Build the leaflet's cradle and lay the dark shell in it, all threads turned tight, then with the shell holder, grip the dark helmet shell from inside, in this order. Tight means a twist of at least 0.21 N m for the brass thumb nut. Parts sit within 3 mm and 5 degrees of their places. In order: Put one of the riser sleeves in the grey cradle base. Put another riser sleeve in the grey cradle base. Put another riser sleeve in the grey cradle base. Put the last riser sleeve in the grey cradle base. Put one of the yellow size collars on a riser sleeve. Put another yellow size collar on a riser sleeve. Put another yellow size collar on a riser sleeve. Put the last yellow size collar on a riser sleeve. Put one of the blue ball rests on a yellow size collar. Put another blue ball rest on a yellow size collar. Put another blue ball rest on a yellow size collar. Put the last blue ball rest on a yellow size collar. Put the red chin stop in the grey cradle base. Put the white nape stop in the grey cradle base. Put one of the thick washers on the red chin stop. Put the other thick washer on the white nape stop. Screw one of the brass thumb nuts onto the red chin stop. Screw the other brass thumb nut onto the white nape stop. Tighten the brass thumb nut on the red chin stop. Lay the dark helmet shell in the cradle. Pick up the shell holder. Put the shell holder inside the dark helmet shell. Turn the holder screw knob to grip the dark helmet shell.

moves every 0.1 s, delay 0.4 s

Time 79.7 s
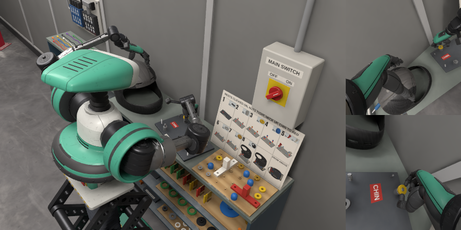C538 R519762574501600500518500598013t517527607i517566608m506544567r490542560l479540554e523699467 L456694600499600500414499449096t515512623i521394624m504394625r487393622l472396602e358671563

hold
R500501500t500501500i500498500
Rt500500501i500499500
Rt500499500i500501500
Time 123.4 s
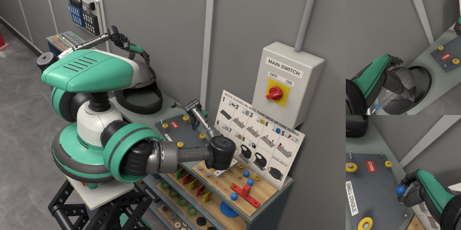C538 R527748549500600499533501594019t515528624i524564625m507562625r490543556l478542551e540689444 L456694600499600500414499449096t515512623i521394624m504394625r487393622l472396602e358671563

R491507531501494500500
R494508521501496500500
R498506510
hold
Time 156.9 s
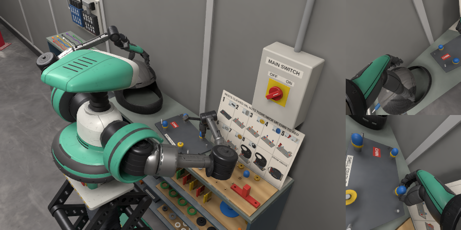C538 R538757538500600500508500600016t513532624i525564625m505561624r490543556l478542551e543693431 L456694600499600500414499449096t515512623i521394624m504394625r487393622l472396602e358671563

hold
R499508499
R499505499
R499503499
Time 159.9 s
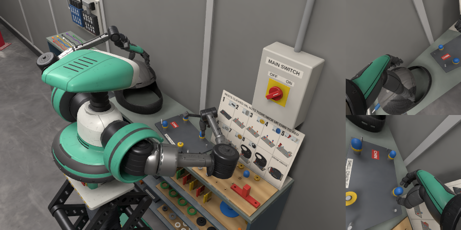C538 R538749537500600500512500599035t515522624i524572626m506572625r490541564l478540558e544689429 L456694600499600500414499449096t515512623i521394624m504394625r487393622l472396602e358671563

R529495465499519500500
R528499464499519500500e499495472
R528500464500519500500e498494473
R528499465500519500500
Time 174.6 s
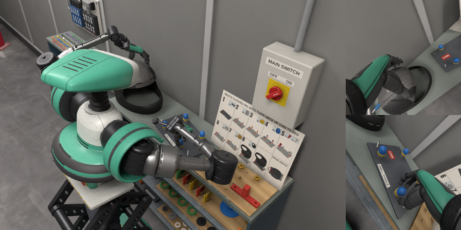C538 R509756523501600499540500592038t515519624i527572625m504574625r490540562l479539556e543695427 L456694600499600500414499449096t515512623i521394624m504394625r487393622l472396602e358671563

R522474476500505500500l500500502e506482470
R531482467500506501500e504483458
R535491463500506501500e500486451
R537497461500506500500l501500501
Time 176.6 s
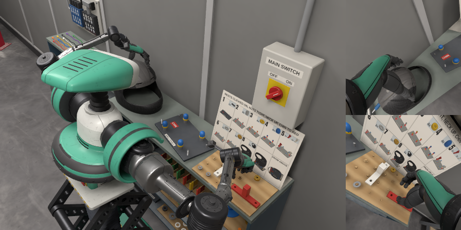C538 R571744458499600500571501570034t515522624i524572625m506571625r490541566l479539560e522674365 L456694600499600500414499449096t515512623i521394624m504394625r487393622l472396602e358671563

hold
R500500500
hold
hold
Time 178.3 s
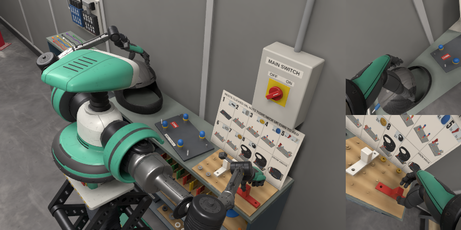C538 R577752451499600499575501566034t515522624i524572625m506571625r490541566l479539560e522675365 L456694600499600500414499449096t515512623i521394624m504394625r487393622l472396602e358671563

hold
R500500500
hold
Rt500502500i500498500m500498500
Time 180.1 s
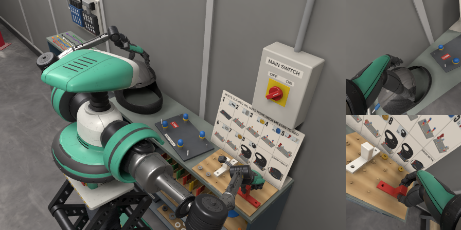C538 R577756451499600499575501566021t515529624i524565625m506565624r490540563l479539557e523675366 L456694600499600500414499449096t515512623i521394624m504394625r487393622l472396602e358671563

R496469506500493500500r500501497l500500498
R493463511500491500500
R486464523500489500500t503521493r500501498l500501498
R479470534500487500500
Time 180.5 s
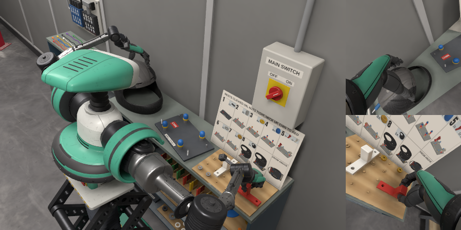C538 R577751451499600499574501568020t515529624i524565625m507565624r490540560l479540554e521674364 L456694600499600500414499449096t515512623i521394624m504394625r487393622l472396602e358671563

R474482543500486500500r500501498
R471492547500487500500
R470498548500487500500e525508527
R470499548500487500500e524506529
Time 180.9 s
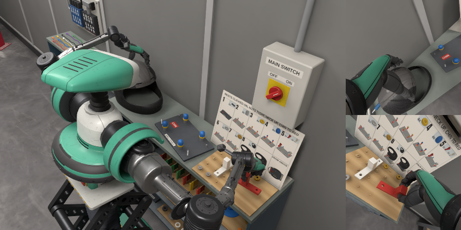C538 R573737458500600499564501577020t515529624i524565625m507565624r490541557l478541552e522673365 L456694600499600500414499449096t515512623i521394624m504394625r487393622l472396602e358671563

R471498548501487500500e523506532
R470500547501487501500e522507535
R470500547500487500500e521506538
R470500547500487500500e519507541
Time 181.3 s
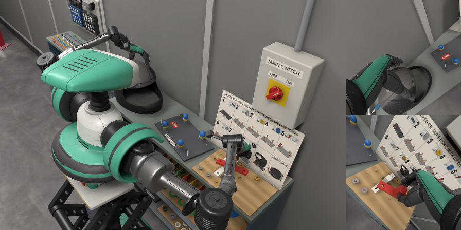C538 R561734477500600498548501588020t515529624i524565625m507565624r490542556l478541551e532677376 L456694600499600500414499449096t515512623i521394624m504394625r487393622l472396602e358671563

R470499548501487500500e517505544
R470499548501487500500
R470499547500487500500
R470498547500487500500
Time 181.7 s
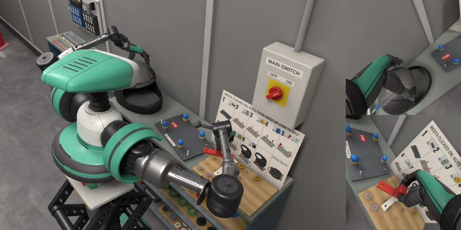C538 R549734497500600498530502595020t515529624i524565625m507565624r490542556l478541551e541679392 L456694600499600500414499449096t515512623i521394624m504394625r487393622l472396602e358671563

R470499547501487500500
R470499548501487499500
R470499547501487499500e497501551
R470499547501487500500e493500551
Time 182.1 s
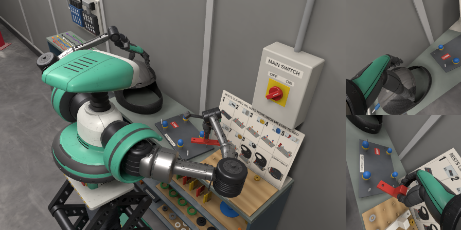C538 R536734517500600498512502599020t516529624i524565625m507565624r490542556l478541551e546682412 L456694600499600500414499449096t515512623i521394624m504394625r487393622l472396602e358671563

R471499547501488500500e489501550
R470500547501488500500e485503551
R470500547501487500500
R471499547501487500500
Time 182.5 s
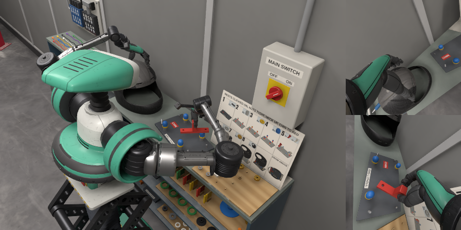C538 R524734536501600498493502600020t516529624i524565625m507565624r490542556l478541551e544683433 L456694600499600500414499449096t515512623i521394624m504394625r487393622l472396602e358671563

R471500547501487500500
R471502546501487499500
R474509541501488499500
R479515534501490500500
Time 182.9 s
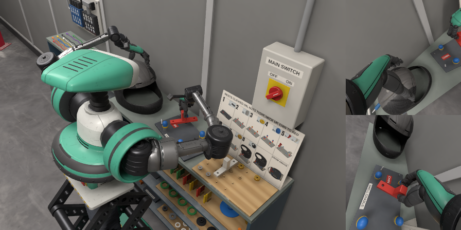C538 R510734559501600498472502596020t516529624i524565625m507565624r490542556l478541551e537684455 L456694600499600500414499449096t515512623i521394624m504394625r487393622l472396602e358671563

R488520522501492500500
R494520511501494500500
R499512504
R500504501
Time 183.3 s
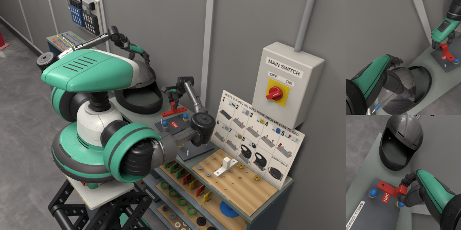C538 R500737574502600499457502590020t516529624i524565625m507565624r490542556l478541551e522687473 L456694600499600500414499449096t515512623i521394624m504394625r487393622l472396602e358671563

hold
hold
hold
hold
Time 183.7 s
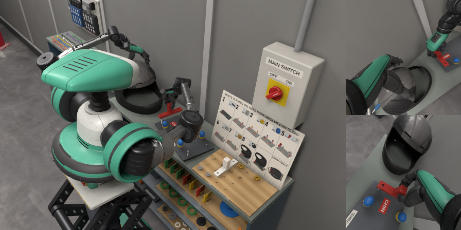C538 R497743579501600499451501587020t516529624i524565625m507565624r490542556l478541551e517690476 L456694600499600500414499449096t515512623i521394624m504394625r487393622l472396602e358671563

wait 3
R501503499
R502506498501500501500e504501497
R501507498e503502496
R501504499
R499503500
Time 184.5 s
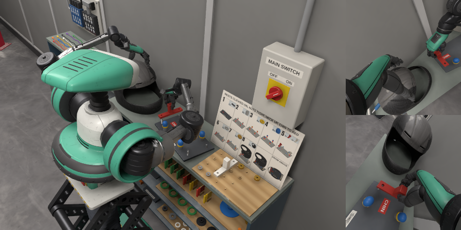C538 R497743579501600500451501587020t516529624i524565625m507565624r490542556l478541551e517690476 L456694600499600500414499449096t515512623i521394624m504394625r487393622l472396602e358671563

R500504500
R499504500
R500503500
hold
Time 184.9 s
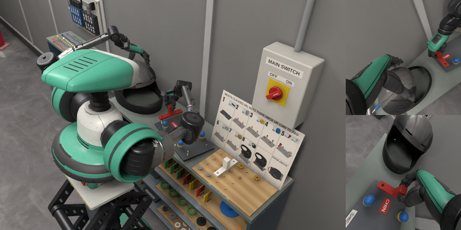C538 R498746579501600500451500587020t516529624i524565625m507565624r490542556l478541551e517691475 L456694600499600500414499449096t515512623i521394624m504394625r487393622l472396602e358671563

R500500499
hold
hold
R500502500
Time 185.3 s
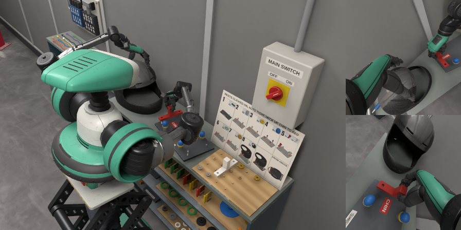C538 R497747579501600500451500587020t516529624i524565625m507565624r490542556l478541551e517692475 L456694600499600500414499449096t515512623i521394624m504394625r487393622l472396602e358671563

R500504500
R500505500
R500504500
R500505500
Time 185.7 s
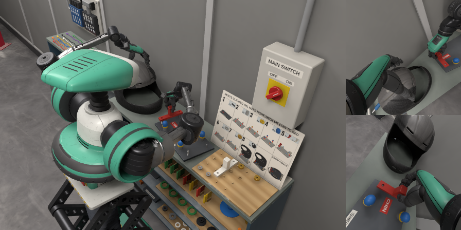C538 R497748578501600500451500587020t516529624i524565625m507565624r490542556l478541551e517692475 L456694600499600500414499449096t515512623i521394624m504394625r487393622l472396602e358671563

R500504499
R500503499
hold
hold
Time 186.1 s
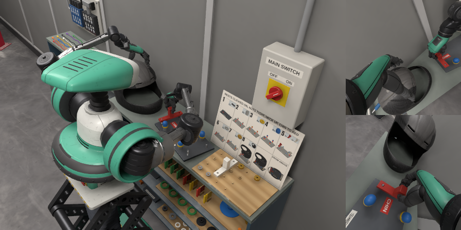C538 R497750579500600500451500587020t516529624i524565625m507565624r490542556l478541551e516693476 L456694600499600500414499449096t515512623i521394624m504394625r487393622l472396602e358671563

R501500500
hold
R500503500
R500506500
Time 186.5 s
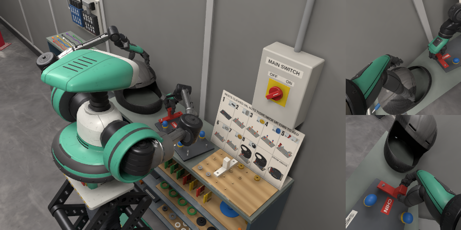C538 R497751578501600501451500587020t516529624i524565625m507565624r490542556l478541551e516694475 L456694600499600500414499449096t515512623i521394624m504394625r487393622l472396602e358671563

R500508499
R500507499
R500505500
hold
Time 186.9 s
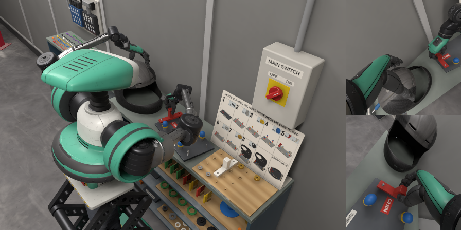C538 R497752579500600500451500587020t516529624i524565625m507565624r490542556l478541551e515694476 L456694600499600500414499449096t515512623i521394624m504394625r487393622l472396602e358671563

Ri499489497m498490497r499501500l500501500
hold
Rt502516496i499492498m499492498
Rt501505499i499497499m501497499r501500500l500499500
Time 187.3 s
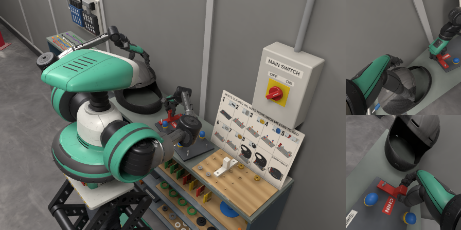C538 R497755579500600500451500587020t516529624i524565625m507565624r490542556l478541551e515695476 L456694600499600500414499449096t515512623i521394624m504394625r487393622l472396602e358671563

Rt500499500i499500500m501500500r501499500
Rt500499500i500501500m501501500
Rt500499500i500502500m501502499
Rt500498500i500503500m500503499
Rt500496500i500504500m500504500
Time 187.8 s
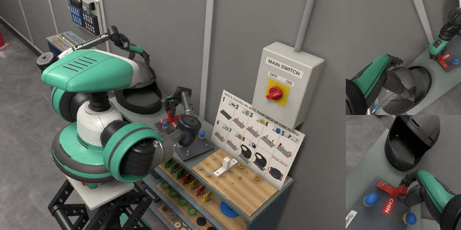C538 R497755579500600501451500587023t515527624i524566625m506566625r491542556l478541551e515695476 L456694600499600500414499449096t515512623i521394624m504394625r487393622l472396602e358671563

Rm500503500r500500501l501500501
Rr499500503l500500503
Ri500501500m500501500r499499504l500499503
R500497500t500499500r500499507l501498506
R500487500r500499505
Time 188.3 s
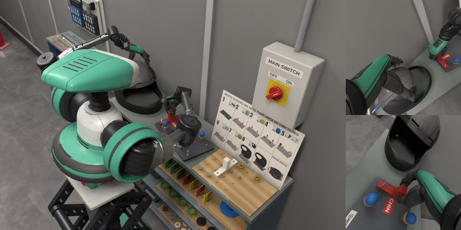C538 R497755579501600500451500587031t515524624i524570626m507570625r491542556l478541551e515695476 L456694600499600500414499449096t515512623i521394624m504394625r487393622l472396602e358671563

R502476497500502500500r500499504l500500503
R510472486500507500500r500500502l500500502e527485482
R519477473500513500500r500500502
R528486463500517500500
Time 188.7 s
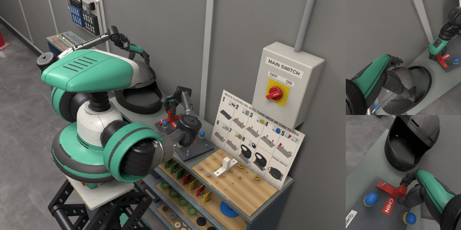C538 R497753579500600500451500587033t515523624i524571626m507571625r490541563l479539557e515695476 L456694600499600500414499449096t515512623i521394624m504394625r487393622l472396602e358671563

R531493458500519501500
R531498456499519501500
R531499457499519501500e525493457
R531500457499519500500e521492456
